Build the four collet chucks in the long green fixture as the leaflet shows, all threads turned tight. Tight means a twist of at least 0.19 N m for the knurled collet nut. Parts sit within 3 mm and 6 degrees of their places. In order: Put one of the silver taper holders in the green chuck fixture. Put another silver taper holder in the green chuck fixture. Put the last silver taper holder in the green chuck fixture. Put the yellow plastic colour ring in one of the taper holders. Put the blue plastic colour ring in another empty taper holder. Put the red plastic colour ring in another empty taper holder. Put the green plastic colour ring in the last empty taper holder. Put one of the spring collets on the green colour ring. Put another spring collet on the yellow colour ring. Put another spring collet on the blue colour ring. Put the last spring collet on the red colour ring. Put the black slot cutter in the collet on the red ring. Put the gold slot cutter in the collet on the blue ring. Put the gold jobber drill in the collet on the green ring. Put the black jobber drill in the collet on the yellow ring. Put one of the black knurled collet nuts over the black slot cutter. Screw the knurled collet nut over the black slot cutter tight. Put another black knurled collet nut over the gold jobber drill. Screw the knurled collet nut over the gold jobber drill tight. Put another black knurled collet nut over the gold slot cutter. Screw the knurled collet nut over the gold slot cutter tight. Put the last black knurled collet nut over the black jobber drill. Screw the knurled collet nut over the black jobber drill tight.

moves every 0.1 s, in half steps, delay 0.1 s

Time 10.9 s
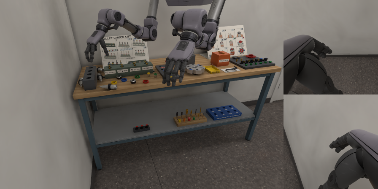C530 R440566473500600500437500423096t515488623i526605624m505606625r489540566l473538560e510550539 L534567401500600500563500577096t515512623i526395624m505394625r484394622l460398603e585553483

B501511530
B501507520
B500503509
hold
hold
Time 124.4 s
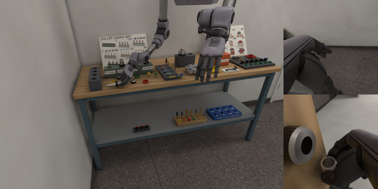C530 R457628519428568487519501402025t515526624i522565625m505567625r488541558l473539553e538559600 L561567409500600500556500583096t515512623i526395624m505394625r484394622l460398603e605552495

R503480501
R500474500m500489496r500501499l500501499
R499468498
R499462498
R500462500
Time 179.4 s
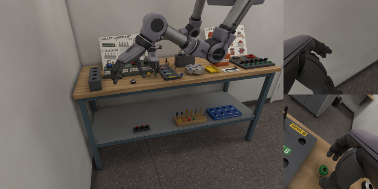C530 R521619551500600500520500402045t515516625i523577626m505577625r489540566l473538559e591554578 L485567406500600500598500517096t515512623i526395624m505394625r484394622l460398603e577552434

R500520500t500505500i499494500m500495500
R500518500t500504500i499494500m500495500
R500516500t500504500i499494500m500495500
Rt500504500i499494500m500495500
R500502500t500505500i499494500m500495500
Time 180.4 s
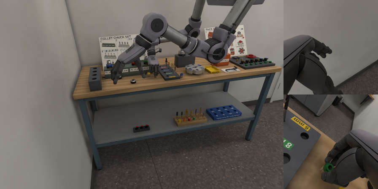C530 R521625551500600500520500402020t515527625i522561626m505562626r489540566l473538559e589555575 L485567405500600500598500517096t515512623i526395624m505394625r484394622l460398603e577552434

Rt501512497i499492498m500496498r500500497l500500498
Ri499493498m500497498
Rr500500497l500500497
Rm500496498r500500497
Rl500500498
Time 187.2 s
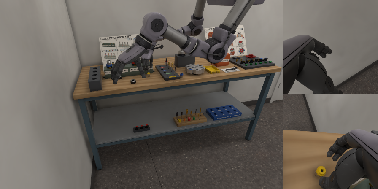C530 R508616556501600500445500416047t515516624i523577625m505578625r489540566l473537559e597552584 L485567405500600500598500517096t515512623i526395624m505394625r484394622l460398603e577552434

hold
hold
R502514499t500502500i500498500m500498500
R500528500500498500500t500505500i500495500m500495500
R499528498t500505500m500495500
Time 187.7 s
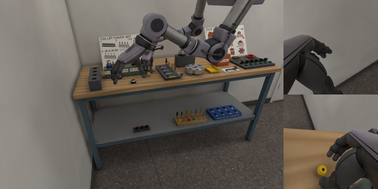C530 R508618557500600500444500417046t515516624i523577625m505577625r489540566l473537559e597552583 L485567406500600500598500517096t515512623i526395624m505394625r484394622l460398603e577552434

R499520498t500505500i500495500m500495500
R500518500t500504500i500495500m500495500
R500518500t500504500i500495500m500495500
Rt500504500i500495500m500495500
R500502500t500505500i500495500m500495500
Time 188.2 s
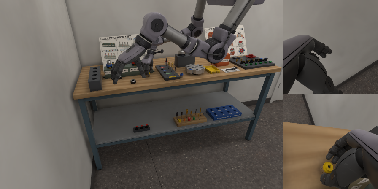C530 R508625556500600500445500417031t515523625i522569625m505569625r489540566l473537559e596554580 L485567405500600500598500517096t515512623i526395624m505394625r484394622l460398603e577552434

Rt500505500i500495500m500495500
Rt500505500i500495500m500495500
Rt500505500i500495500m500495500
Rt500502500i500499500m500499500
Rt500507498i500498499m500498498r500500499l500500499
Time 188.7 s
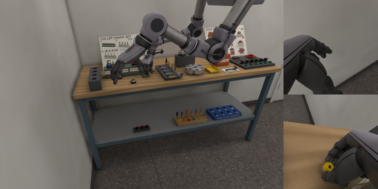C530 R508625556500600500445500417019t515528625i522562626m505563626r489540566l473537559e596554580 L485567405500600500598500517096t515512623i526395624m505394625r484394622l460398603e577552434

Rt501512496i500496498m500495497r500500497l500500497
Rt501514496i500494498m500493497
Rt501512496r500500497l500500497
Ri499493498r500500497l500500498
Rl500500498
R498494501t501512497r500500497l500500498
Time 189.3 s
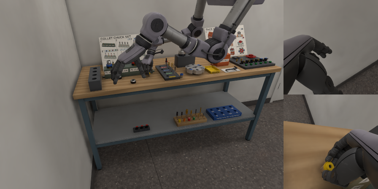C530 R508625556500600500445500417018t515530624i522562625m505563625r489540562l473537556e596554580 L485567405500600500598500517096t515512623i526395624m505394625r484394622l460398603e577552434

R498468501
R496438501r500501497l500501498
R491414503
R482400504
R469398509r500501499l500501499
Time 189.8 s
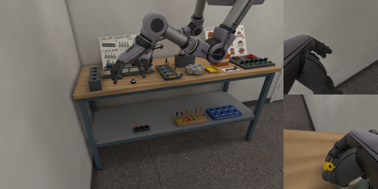C530 R507613557500600500445500417018t515530624i522562625m505562625r488541558l473538553e597551586 L485567405500600500598500517096t515512623i526395624m505394625r484394622l460398603e577552434

R455406512
R436420517
R420438520r500501499l500501499
R406460523
R397478526
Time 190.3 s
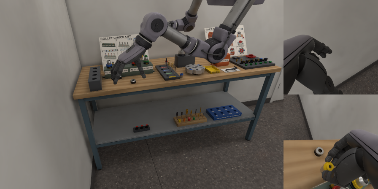C530 R490588561500600500445500417018t515530624i522562625m505562625r488542556l472540551e578545594 L485567405500600500598500517096t515512623i526395624m505394625r484394622l460398603e577552434

R395492527
R397500526
R409504524503502501500
R420508520
R438514516
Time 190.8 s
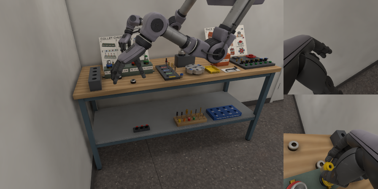C530 R465587568501600499444500417018t515530624i522562625m505562625r488543556l472540551e556542583 L484567405500600500598500517096t515512623i526395624m505394625r484394622l460398603e577552434

R457516511
R479514506
hold
hold
hold
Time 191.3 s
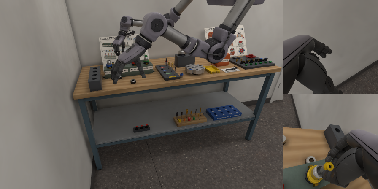C530 R455590571500600500444500417018t515530624i522562625m505562625r488543556l472540551e544538577 L485567405500600500598500517096t515512623i526395624m505394625r484394622l460398603e577552434

hold
hold
R500502500
R499504498
R501504497501500497500
R501504497
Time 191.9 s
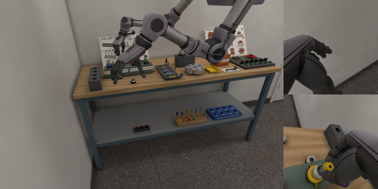C530 R455590570500600500444500417018t515530624i522562625m505562625r488543556l472540551e545538577 L485567405500600500598500517096t515512623i526395624m505394625r484394622l460398603e577552434

R499506498502500499500
R500508500
R500508500
R500510500
R500510500
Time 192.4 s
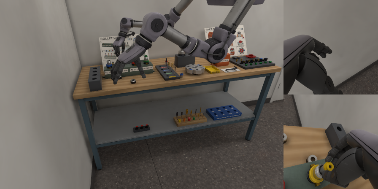C530 R455592570501600502444502417018t515530624i522562625m505562625r488543556l472540551e544538576 L485567405500600500598500517096t515512623i526395624m505394625r484394622l460398603e577552434

R500510500
R500508500
R500508500
R500510500
R500510500
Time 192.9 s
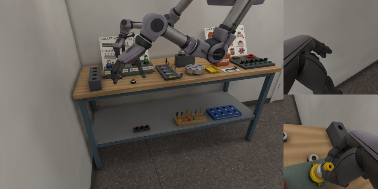C530 R455595570501600502444502417018t515530624i522562625m505562625r488543556l472540551e544538575 L485567405500600500598500517096t515512623i526395624m505394625r484394622l460398603e577552434

hold
hold
R500500500
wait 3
Rt501506498i500497499m500497499
Rt500501500i500499500m500499500
Rt500499500i500501500m500501500
